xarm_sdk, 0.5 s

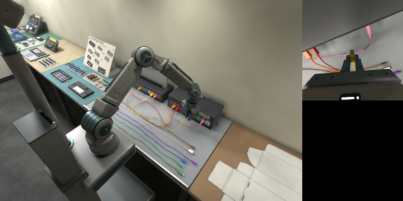R 553 -232 82, -1 0 -100, -30 -95 1, 14. Base. Camera -180 -532 890, 58 49 -66, 64 -77 -1
arm.set_servo_cartesian([552.8, -232.0, 82.0, 179.6, 0.5, -17.4])
arm.set_gripper_position(107)
base.move(0.0, 0.0, 0.0)

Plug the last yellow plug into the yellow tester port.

arm.set_servo_cartesian([581.8, -210.7, 52.8, 180.0, 0.2, -0.8])
arm.set_gripper_position(0)
base.move(-0.1, 0.0, 0.0)
